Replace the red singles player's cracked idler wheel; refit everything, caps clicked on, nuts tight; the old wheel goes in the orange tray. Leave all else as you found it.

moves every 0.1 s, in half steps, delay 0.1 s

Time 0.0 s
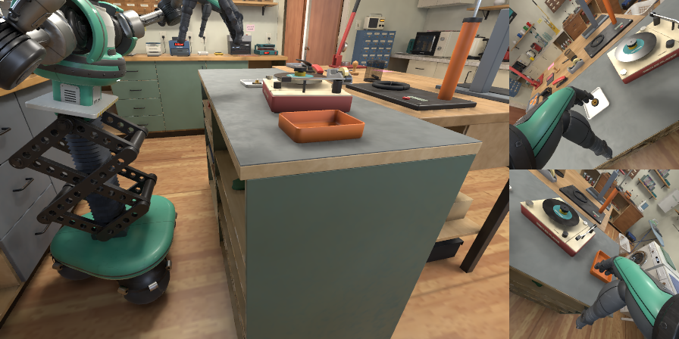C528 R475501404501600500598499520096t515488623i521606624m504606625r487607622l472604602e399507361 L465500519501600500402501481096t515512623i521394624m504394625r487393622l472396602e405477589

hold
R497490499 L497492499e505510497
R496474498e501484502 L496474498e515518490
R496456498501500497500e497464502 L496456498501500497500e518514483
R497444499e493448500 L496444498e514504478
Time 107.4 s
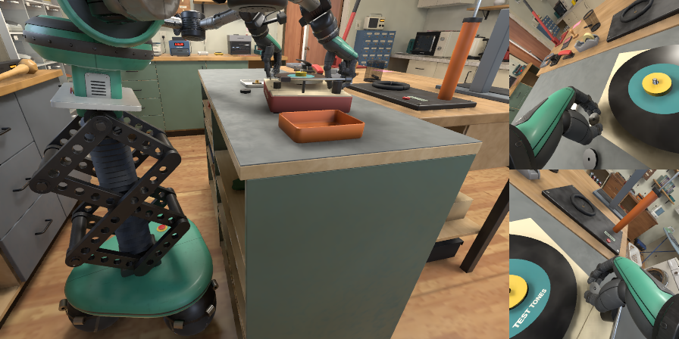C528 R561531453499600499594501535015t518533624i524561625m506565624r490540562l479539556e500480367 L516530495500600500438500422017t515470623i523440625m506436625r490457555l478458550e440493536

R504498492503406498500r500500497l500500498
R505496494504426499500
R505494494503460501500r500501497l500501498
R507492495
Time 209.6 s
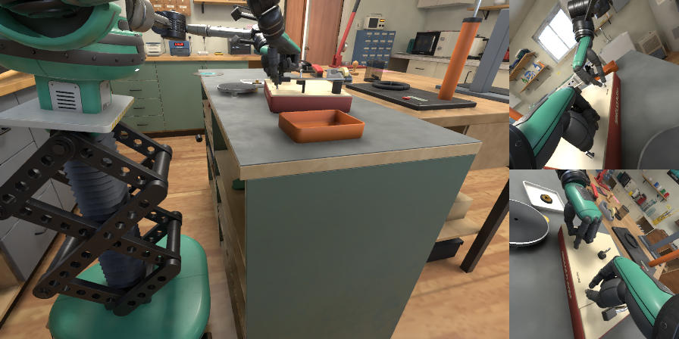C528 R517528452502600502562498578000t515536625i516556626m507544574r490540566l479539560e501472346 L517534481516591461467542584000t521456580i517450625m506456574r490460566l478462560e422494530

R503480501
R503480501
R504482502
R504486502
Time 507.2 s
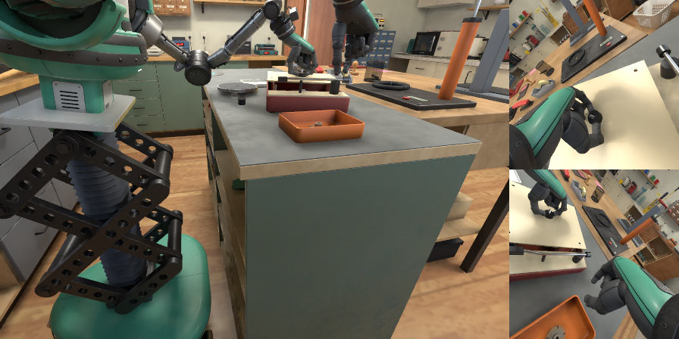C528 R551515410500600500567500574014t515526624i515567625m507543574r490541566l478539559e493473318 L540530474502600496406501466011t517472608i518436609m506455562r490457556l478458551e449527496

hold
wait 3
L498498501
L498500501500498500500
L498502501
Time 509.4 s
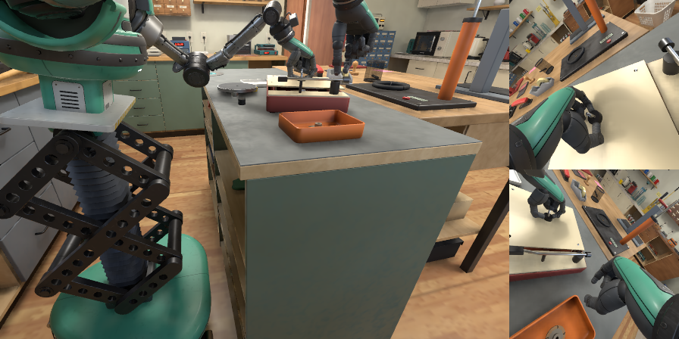C528 R551515410500600500567500574014t515526624i515567625m507543574r490541566l478539559e493473318 L540533475503600496406501465011t517472608i518436609m506455562r490457556l478458551e448529496

L499510498
L500510500
L498508501
L498508501
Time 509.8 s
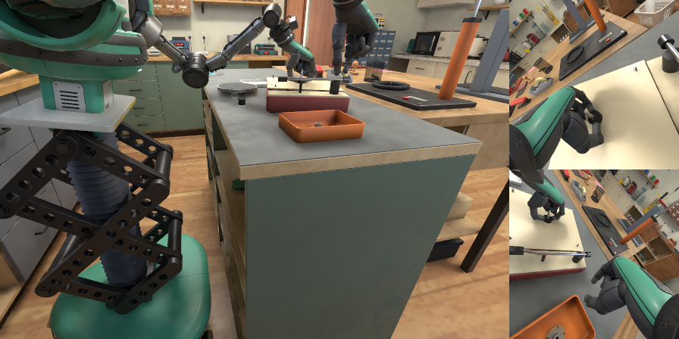C528 R551515410500600500567500574014t515526624i515567625m507543574r490541566l478539559e493473318 L540535474503600496406501465011t517472608i518436609m506455562r490457556l478458551e447530496

hold
hold
hold
R486502507t500497500i500503500 L500502500500500500500t500482490i504518489
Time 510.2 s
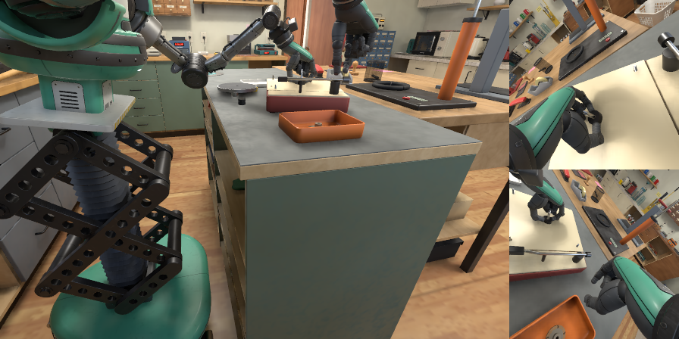C528 R550515410500600500567500574014t515526624i515567625m507543574r490541566l478539559e493473318 L540536475503600496406502465011t517472608i518436609m506455562r490457556l478458551e447530496

R469502514t500495500i500505500 L500498500t500494497i501507497
R450502522 Lt500501500i501500500
R437502528 Lt500502500i500499500
R424502535 Lt500502500i500498500
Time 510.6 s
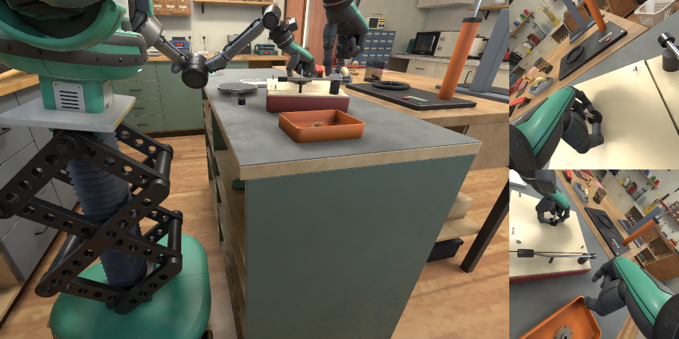C528 R545516413500600500567500574020t515522624i515571625m507543574r490541566l478539559e492473317 L540536475503600496406502465012t517472608i517436609m506455562r490457556l478458551e447530496

R416504540e502488506 Lt500503500i500498500
R414504544e506484515 L498494501t499506500i499493499m500500502r500501501l500501501
R415504546502500499500 L498490501t499507499i499491499m500501506r500501502l500500503
R418506546 L500478500t499504499i499494499r500502506l500501504
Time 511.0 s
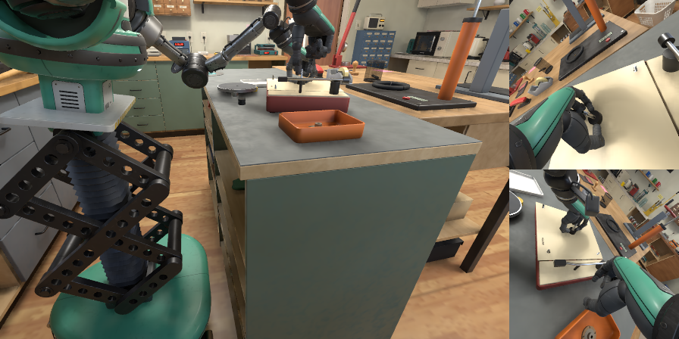C528 R528517421501600500567500574021t515522624i515572625m507543574r490541566l478539559e493471318 L540535475503600496406502465018t517477608i517432609m506455563r490457556l478458551e447530496

R421504547 L499468498t500501499m500500506r500501504l501503504
R423504550 L499464498t500499499i500500499m500500506r501503504l501502505
R426504555 L500462500m500500505r501502503
R430506560e520484564 L502462503r500501503
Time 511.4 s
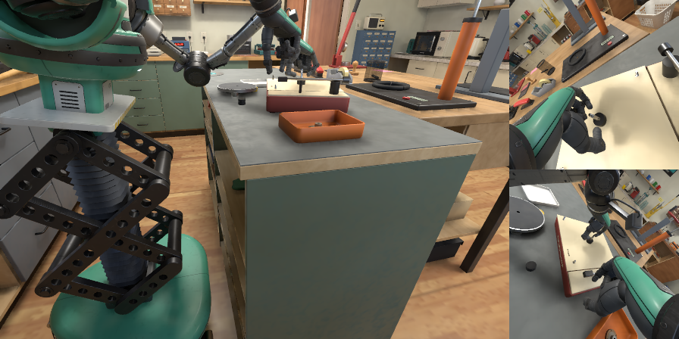C528 R512518431501600501567498574021t515522624i515572625m507543574r490541566l478539559e496469325 L539530475503600496406502465024t516480607i516426608m506456571r490460561l478461556e449528496

R436508566e519486574 L503460515l501500502
R442514571e517490585 L504466555501500502500m500500501r500500502
R449524574e515502589 L504472594r500499501
R461542563e510510578 L486474607502500503500r500499501
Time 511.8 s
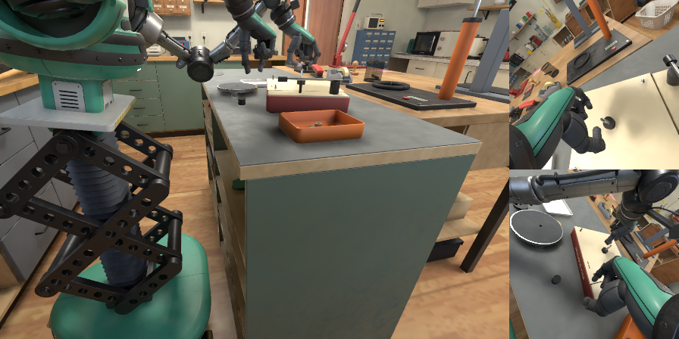C528 R498520444501600501567499574021t515522624i515572625m507543574r490541566l478539559e500467341 L540522479503600497406501465023t516480606i517426608m506456574r490461564l479461559e451524498

R471558549502500499500 L462474594504500502500r500499501
R481560530 L447476568504500502500
R492550513 L447480543504500502500
R497536502 L459486525
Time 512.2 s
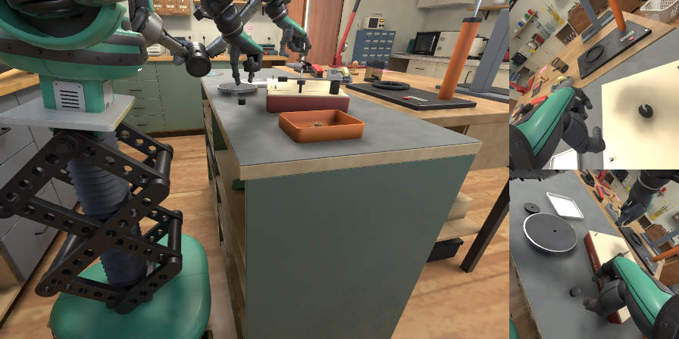C528 R491530455501600501567498574021t515522624i515572625m507543574r490541566l478539559e502471354 L534517499501600499406500465023t516480606i517426608m506456574r490460566l479461560e446521507

R500522500 L474492515
R500510500 L488496508
hold
hold
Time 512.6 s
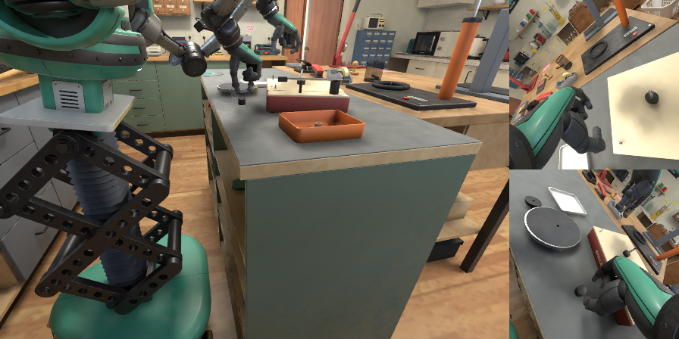C528 R491536456501600502567498574021t515522624i515572625m507543574r490541566l478539559e502474355 L528515503500600500406500465023t516480606i517426608m506456574r490460566l479461560e442521510

hold
hold
R497514502
R493528505
R492536506
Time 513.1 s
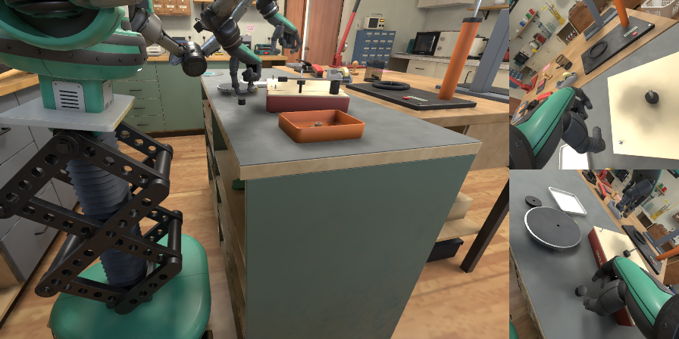C528 R491537456501600502567498574021t515522624i515572625m507543574r490541566l478539559e502475356 L528515503500600500406500465023t516480606i517426608m506456574r490460566l479461560e442521510

R495532503499500498500e501510512
R497526499e500506510
R500516500
R500508500
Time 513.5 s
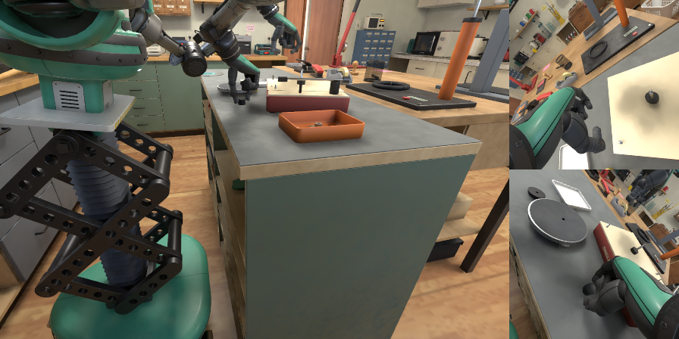C528 R490544456502600501567498574021t515522624i515572625m507543574r490541566l478539559e503478358 L528515503500600500406500465023t516480606i517426608m506456574r490460566l479461560e442521510

hold
hold
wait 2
Rt500506500i500496500
R497498499
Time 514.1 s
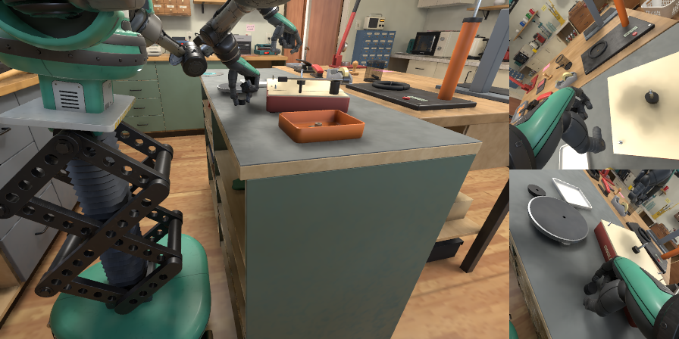C528 R490545457502600502567498574021t515522624i515572625m507543574r490541566l478539559e503478358 L528515503500600500406500465023t516480606i517426608m506456574r490460566l479461560e442521510

Ri500496500
Rt500504500i500496500
Rt500504500i500496500
Rt500504500i500495500
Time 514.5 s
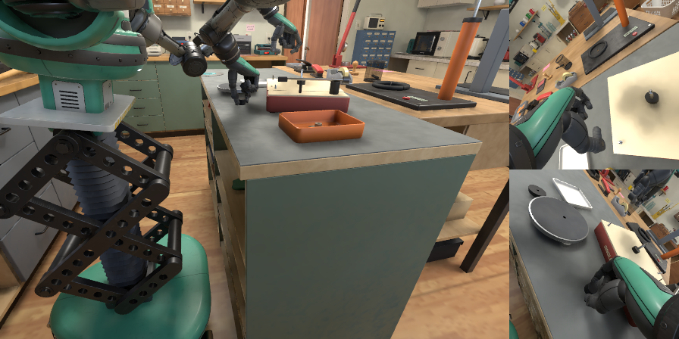C528 R489545456502600502567498574012t515528624i515567625m507543574r490541566l478539559e502478358 L528515503500600500406500465023t516480606i517426608m506456574r490460566l479461560e442521510

Rt500501500i500495500
Rt500504499i500495499
R500500500t501511497i502490497m500500498r500500497l501500498
Rt501517495i502486495m500500497
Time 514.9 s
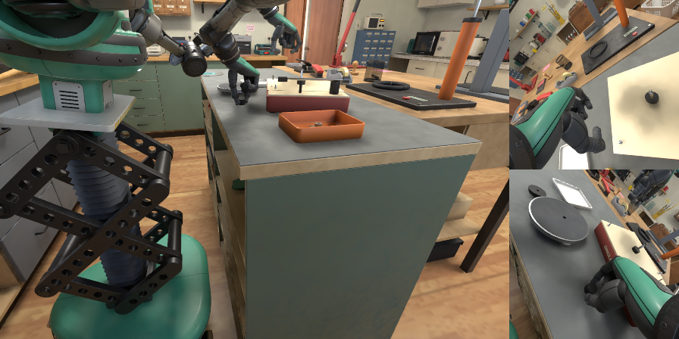C528 R489544457502600502567498574009t515529625i515564626m507543574r490541566l478539559e502478358 L528515503500600500406500465023t516480606i517426608m506456574r490460566l479461560e442521510

Rm500500497r500500497l501500497
Rt502517495i502486496m500500497r500500497
Rm500500497l500500498
Rm500500497r500500497l500500498
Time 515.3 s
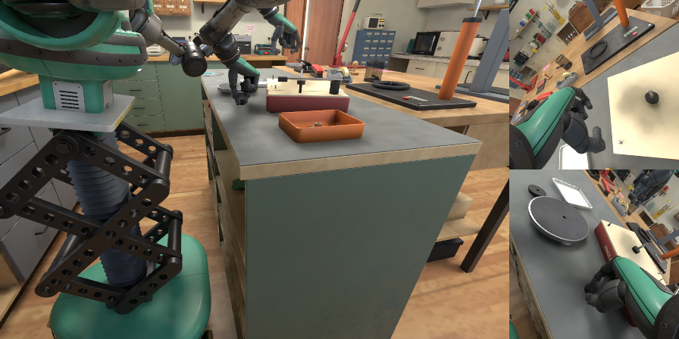C528 R489545457502600502567498574008t514531624i515564625m507543570r490541561l479539556e503478358 L528515503500600500406500465023t516480606i517426608m506456574r490460566l479461560e442521510

R500494500
R500486500i502485495m500500497r500501497l500501498
R500478500
R500476500m500500497r500501498l500501498
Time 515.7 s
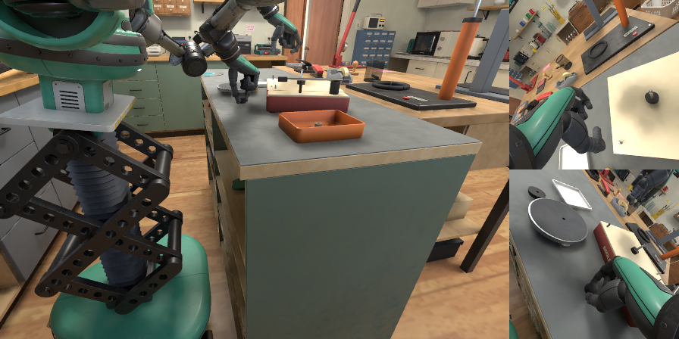C528 R490543457502600502567498574007t515531624i515564625m507543566r490541558l479540553e502477358 L528515503500600500406500465023t516480606i517426608m506456574r490460566l479461560e442521510

R500478500
R500482500m500501498r499501498l500501498
R500488500
hold
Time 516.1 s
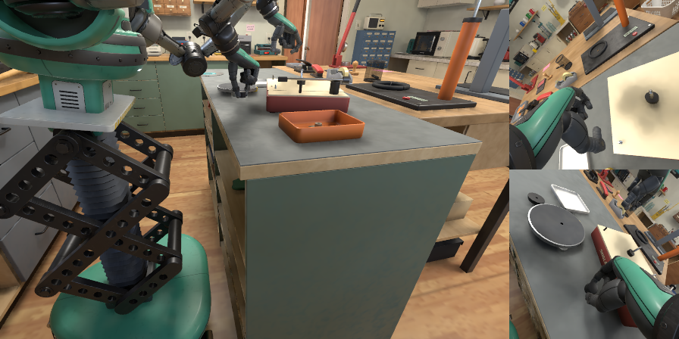C528 R490539457502600502567498574008t515531624i515564625m507544563r490542556l478541551e502475357 L528515503500600500406500465023t516480606i517426608m506456574r490460566l479461560e442521510

hold
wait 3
R513490498499500503500
R530478494499500506500
R551464489500500507500e499482467
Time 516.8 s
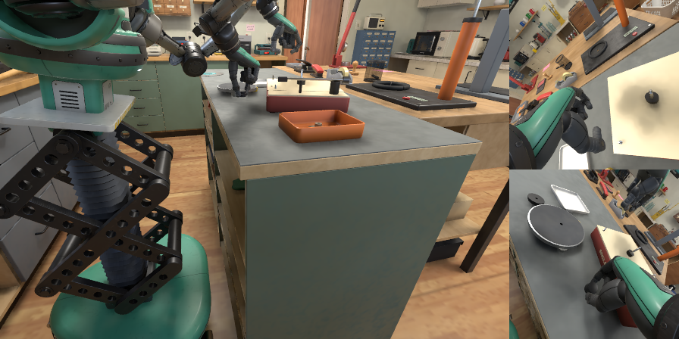C528 R490538456501600501567498574008t515531624i515564625m507544563r490542556l478542551e502475357 L528515503500600500406500465023t516480606i517426608m506456574r490460566l479461560e442521510

R564456488501500509500e497478463
R575448485501500512500
R578446486499500513500
R569454487500500510500
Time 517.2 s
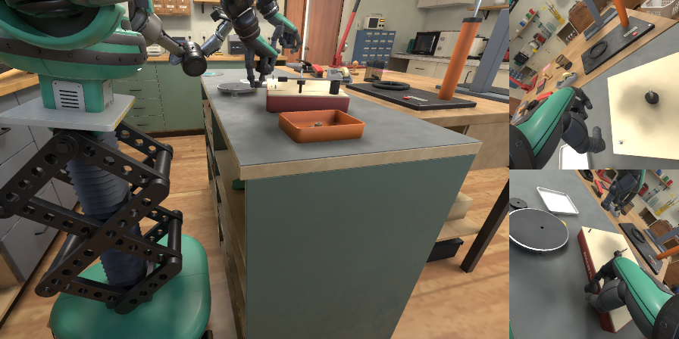C528 R503529454495600501567503574008t515531624i515564625m507544563r490542556l478542551e502471350 L528515503500600500406500465023t516480606i517426608m506456574r490460566l479461560e442521510

R556462491500500507500
R537474494499500506500
R523484494
R509492496
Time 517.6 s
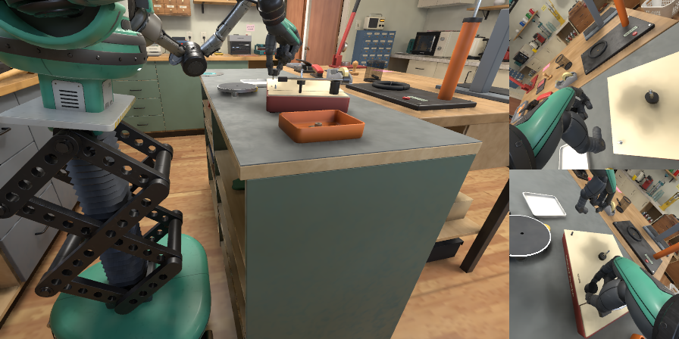C528 R515521452488599500567508574008t515531624i515564625m507544563r490542556l478542551e502471347 L528515503500600500406500465023t516480606i517426608m506456574r490460566l479461560e442521510

hold
hold
hold
R498500501
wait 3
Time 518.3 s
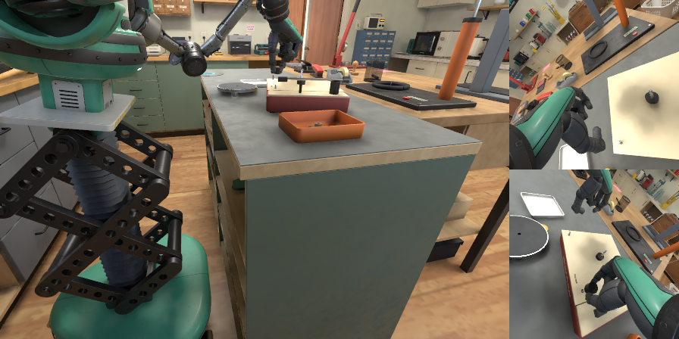C528 R516521452488599500567508574008t515531624i515564625m507544563r490542556l478542551e501471347 L528515503500600500406500465023t516480606i517426608m506456574r490460566l479461560e442521510

Lt504498501i500497502m500500501
Lt523487504i499481508m499501515r500501505l500500501
Lt543468498i501458506m498471545r498491535l499500514
Lt546449484i505442490m498418543r493449554l492480539
Rt503516495m500501499r500501500 Lt527440470i508452481m499399513r493405531l481436537
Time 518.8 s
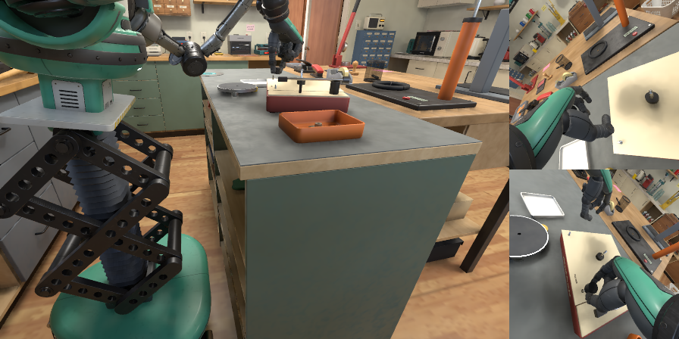C528 R516521452488599500567508574008t515531624i515564625m507544563r490542556l478542551e501471347 L528515503500600500406500465026t550460609i516394616m505445610r490459589l479462569e442521510

Lt497445468i509474484m500425485r495412500l481423513
Lt489467478l486442488
Lt491488491i502502502m500493494l496478486
Lt497507506i494523520m500521513r500505504l498496496
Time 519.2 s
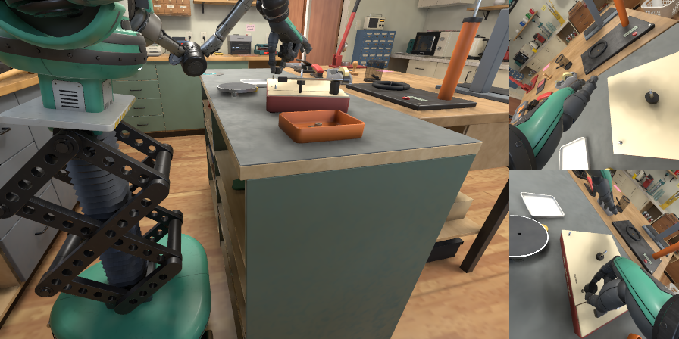C528 R516521452488599500567508574008t516531624i515564625m507545562r490543556l478542551e501471347 L528515503500600500406500465029t561399574i526357598m504353608r483363605l459384592e442521510

Lt494522514i491555530m500569515r502543516l502520511
Lt483534514i492581522m501596482r505585497l513560508
Lt471542503i497566508m502575454r506584460l518573481
Lt471536494m502533455r505549451l514553461
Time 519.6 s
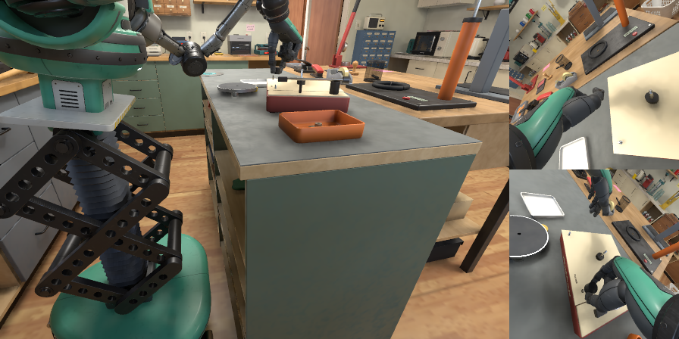C528 R516521452488599500567508574008t516531624i515564625m507545562r490543556l478542551e501471347 L528515503500600500406500465000t548424588i516426629m505440609r487432614l467426603e442521510

Lt480524495i501512498r502513468l509519466
Lt491510496i500505499m500501494
Lt496504498i500504499m500500498r500500494l501500494
R500506500 Lt497502498i501505499r500500495l500500496
